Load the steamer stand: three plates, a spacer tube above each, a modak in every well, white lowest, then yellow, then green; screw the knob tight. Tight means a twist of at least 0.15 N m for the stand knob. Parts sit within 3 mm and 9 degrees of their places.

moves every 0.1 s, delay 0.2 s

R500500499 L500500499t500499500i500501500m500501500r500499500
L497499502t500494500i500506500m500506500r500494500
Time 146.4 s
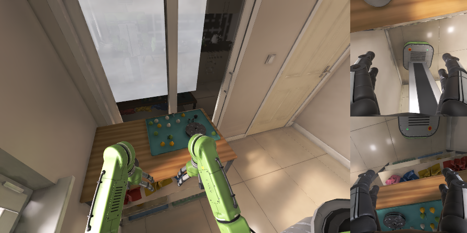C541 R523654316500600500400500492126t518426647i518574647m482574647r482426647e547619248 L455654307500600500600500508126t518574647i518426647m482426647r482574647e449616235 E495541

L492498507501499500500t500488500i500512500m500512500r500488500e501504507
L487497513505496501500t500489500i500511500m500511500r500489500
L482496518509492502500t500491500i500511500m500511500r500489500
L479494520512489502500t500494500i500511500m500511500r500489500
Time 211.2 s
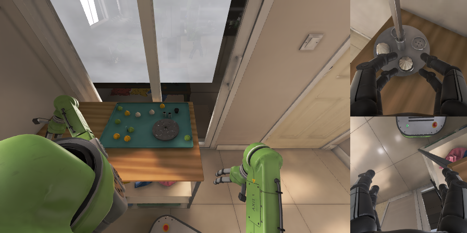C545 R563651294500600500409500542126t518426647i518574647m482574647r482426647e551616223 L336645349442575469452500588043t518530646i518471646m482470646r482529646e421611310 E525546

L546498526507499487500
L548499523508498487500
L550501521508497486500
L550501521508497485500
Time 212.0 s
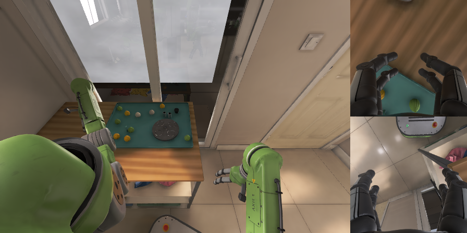C546 R563651294500600500409500542126t518426647i518574647m482574647r482426647e551616223 L376644372474595485447499585043t518530646i518471646m482470646r482529646e429604317 E525546

L551502519509493488500e512503500
L550502518508492489500e513502499
L550502518508491489500e513505499
L550502519509490489500
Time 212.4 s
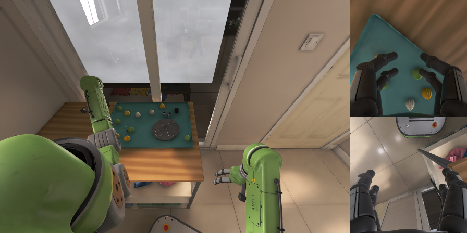C546 R563651294500600500409500542126t518426647i518574647m482574647r482426647e551616223 L398646382493600496440499580043t518530646i518471646m482470646r482529646e434605317 E525546

L550502519509489491500
L551502519508488492500
L551502519508487492500
L551501519507487494500
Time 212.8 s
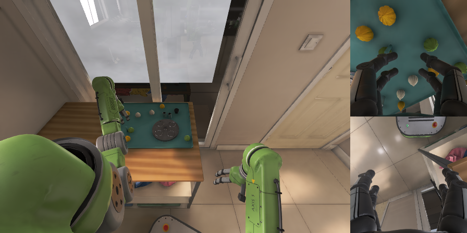C546 R563651294500600500409500542126t518426647i518574647m482574647r482426647e550617223 L420647391506600508429499570043t518530646i518471646m482470646r482529646e440610317 E525546

L551500518504486497500
L551499519499486501500
L549498520494486503500
L547497519490486504500
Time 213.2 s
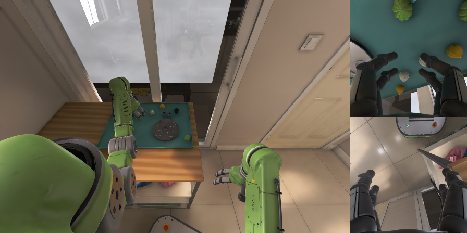C546 R563651294500600500409500542126t518426647i518574647m482574647r482426647e550617223 L442648400511598518416500554043t518530646i518471646m482470646r482529646e449616319 E525546

L544497518488487505500
L543497518489488505500
L541497516492489503500
L531497511496492501500
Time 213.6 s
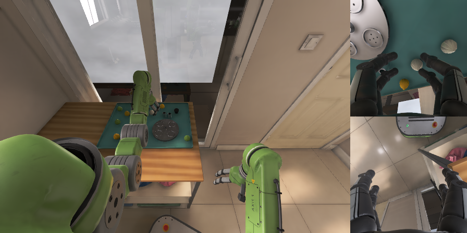C546 R563651294500600500409500542126t518426647i518574647m482574647r482426647e550617223 L462648408502600505407500536043t518530646i518471646m482470646r482529646e460606330 E525546

L519497507499496501500
L509498502500498500500
hold
hold
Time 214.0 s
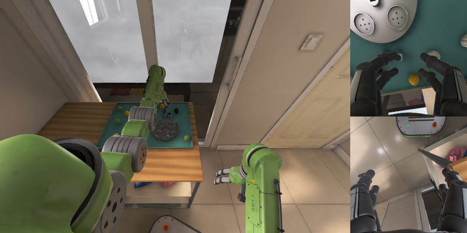C546 R562651294500600500409500542126t518426647i518574647m482574647r482426647e550617222 L475647414498600496403499524043t518530646i518471646m482470646r482529646e468593339 E525546

hold
L500499499
hold
B498504500
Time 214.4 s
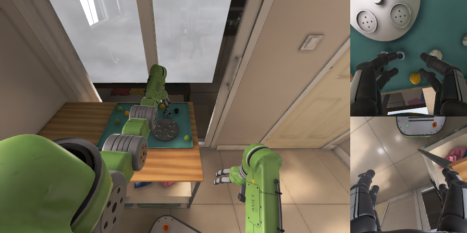C546 R563651294500600500409500542126t518426647i518574647m482574647r482426647e550617223 L476647414499600497403500524043t518530646i518471646m482470646r482529646e468593340 E525546

B493515499
B487529497
B483539496
B482541496
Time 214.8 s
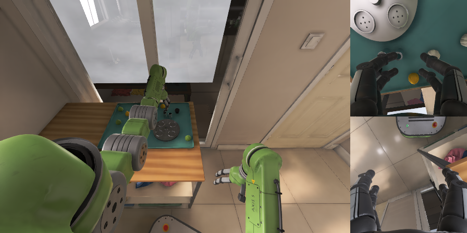C546 R561652294499600500409499542126t518426647i518574647m482574647r482426647e549616223 L475647414498600497403499524043t518530646i518471646m482470646r482529646e467593340 E525546

B485534497
B491520499
hold
hold
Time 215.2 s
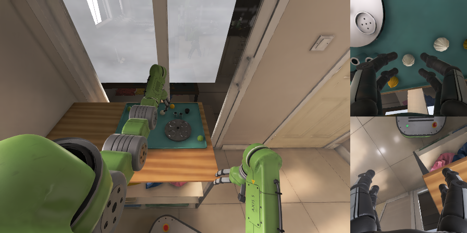C546 R564651294501600500409501542126t518426647i518574647m482574647r482426647e555617222 L477648414500600497403501524043t518530646i518471646m482470646r482529646e473593340 E525546

hold
hold
hold
hold
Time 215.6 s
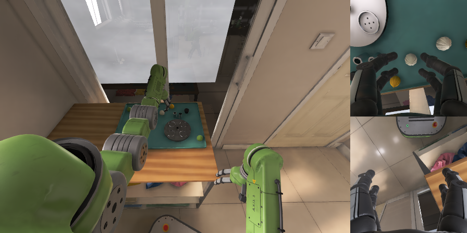C546 R562652294499600500409499542126t518426647i518574647m482574647r482426647e548617223 L475647414498600497403499524043t518530646i518471646m482470646r482529646e467592340 E525546

hold
hold
hold
hold
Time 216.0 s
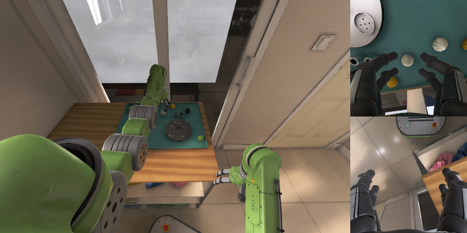C546 R563651294500600500409500542126t518426647i518574647m482574647r482426647e551617222 L476647414499600497403500524043t518530646i518471646m482470646r482529646e469593340 E525546

L500503498
L500509498
L500514498
L501516498500501500500
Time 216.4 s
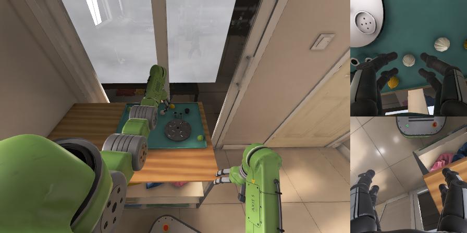C546 R563651294500600500409500542126t518426647i518574647m482574647r482426647e550616223 L476648414499600497403500524043t518530646i518471646m482470646r482529646e468593340 E525546

L501516498
L501516498
L501514498
L500511498
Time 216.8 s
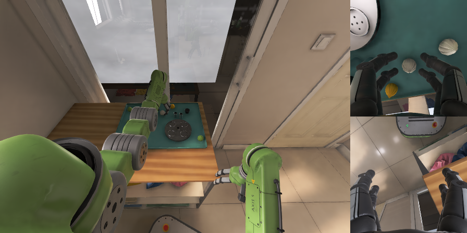C546 R563651294500600500409500542126t518426647i518574647m482574647r482426647e550617223 L476656414499600496403500524043t518530646i518471646m482470646r482529646e468595339 E525546

L500505498
L500501498
hold
hold
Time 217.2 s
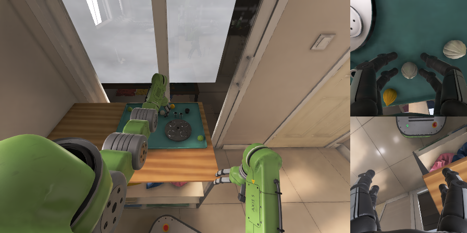C546 R563651294500600500409500542126t518426647i518574647m482574647r482426647e550617223 L476660414499600496403500524043t518530646i518471646m482470646r482529646e469596339 E525546

hold
hold
L499499498
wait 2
L500498498
hold
Lt500497500i500502500m500502500r500498500
L500499498t500492500i500508500m500508500r500492500
L500500498t500499500i500502500m500502500r500498500
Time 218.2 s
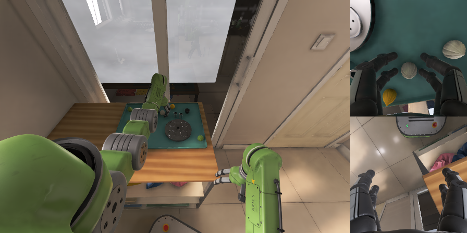C546 R563651294500600500409500542126t518426647i518574647m482574647r482426647e550617223 L476660414499600496403500524043t518530646i518471646m482470646r482529646e468596339 E525546

Lt500495499i500508499m500508499r500492499
Lt500491497i500513496m500513496r500487496
Lt500488497i500517495m500517495r500483495
Li500512496
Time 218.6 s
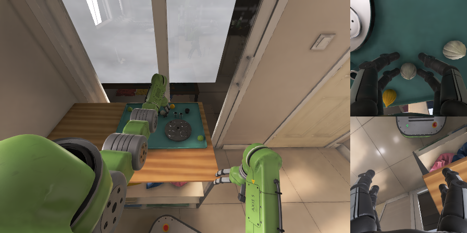C546 R563651294500600500409500542126t518426647i518574647m482574647r482426647e550617223 L476660414499600496403500524033t518525646i518476646m482475646r482525646e468597339 E525546

Li500505498
hold
hold
L500492498
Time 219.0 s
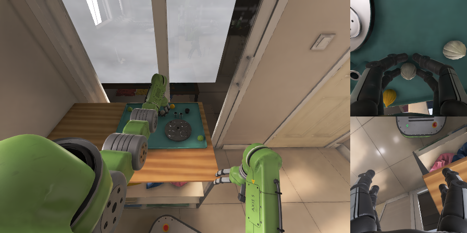C546 R563651294500600500409500542126t518426647i518574647m482574647r482426647e550616223 L476660414499600496403500524006t518513643i518491641m482477646r482523646e468597339 E525546

L499483497
L494470492
L485463486
L474468476
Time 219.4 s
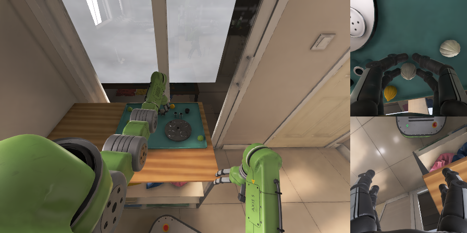C546 R563651294500600500409500542126t518426647i518574647m482574647r482426647e550616222 L475656413499600497403500525006t518513643i518491641m482477646r482523646e468597338 E525546

L465479467
L459489463
L457494462
L457497461
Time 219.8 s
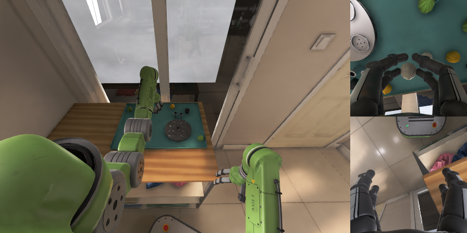C546 R563651294500600500409500542126t518426647i518574647m482574647r482426647e550616223 L463644403499600498403500524006t518513643i518491641m482477646r482523646e463603332 E525546

L458497462498501500500
L458497462
L458498462
L457498461
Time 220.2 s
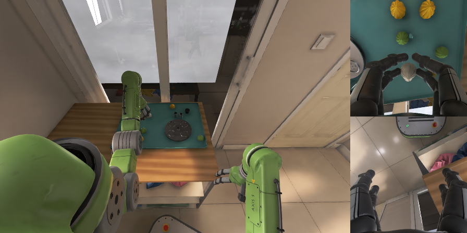C546 R563651294500600500409500542126t518426647i518574647m482574647r482426647e550616223 L445642387500600498403500525006t518513643i518491641m482477646r482523646e455606318 E525546

L457498462
L457498462
L457497462499501501500
L457497461
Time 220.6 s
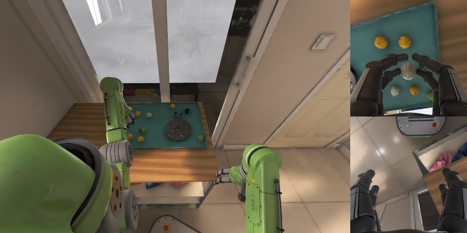C545 R563651294500600500409500542126t518426647i518574647m482574647r482426647e550616223 L427642371500600498403500525006t518513643i518491641m482477646r482523646e449605305 E525546

L457498461
L457498462
L458498462
L458497461
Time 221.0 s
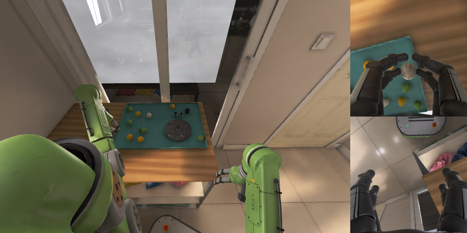C545 R563651294500600500409500542126t518426647i518574647m482574647r482426647e550617223 L409641356499600498403500526006t518513643i518491641m482477646r482523646e444604294 E525546

L457497462
L457497462
L457497462
L458497462499501501500e483499492
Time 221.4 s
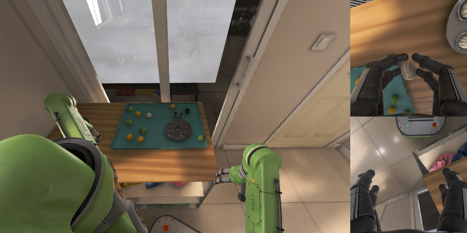C545 R563651294500600500409500542126t518426647i518574647m482574647r482426647e551617223 L390640340500600497403500526006t518513643i518491641m482477646r482523646e439603287 E525546

L458497462e482500493
L458497463e480497493
L457497464e477494494
L454497470
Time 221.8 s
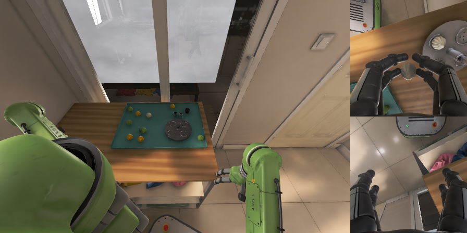C545 R563651294500600500409500542126t518426647i518574647m482574647r482426647e551616223 L372638324499600497404500527006t518513643i518491641m482477646r482523646e432601284 E525546

L451497478
L448497492e461487507
L448499506500501501500e458484513
L454507514
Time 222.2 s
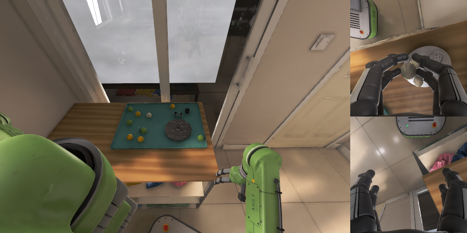C545 R563651294500600500409500542126t518426647i518574647m482574647r482426647e551617224 L351638313500600496404501527006t518513643i518491641m482477646r482523646e420599283 E525546

L463516516
L478518511
R501500499 L492515505
L499508501
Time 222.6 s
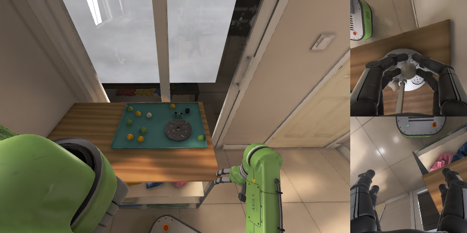C545 R563651294500600500409500542126t518426647i518574647m482574647r482426647e551616223 L333642318501600495404502528006t518513643i518491641m482477646r482523646e403593288 E525546

L501502500
hold
hold
hold
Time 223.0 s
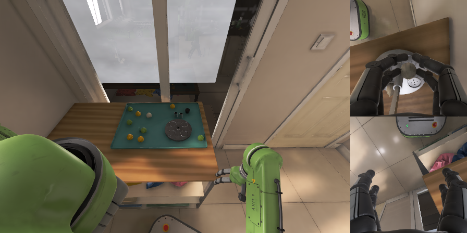C545 R563651294500600500409500542126t518426647i518574647m482574647r482426647e551616223 L332646319499600496404500528006t518513643i518491641m482477646r482523646e401596289 E525546

hold
L502499500
L502499501
hold
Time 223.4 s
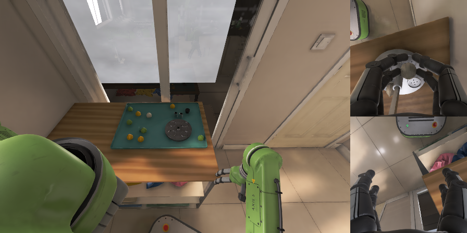C545 R563651294500600500409500542126t518426647i518574647m482574647r482426647e551616223 L332646319499600496404500528006t518513643i518491641m482477646r482523646e402596289 E525546

hold
hold
L500504499
L500508499501499500500
L500512499
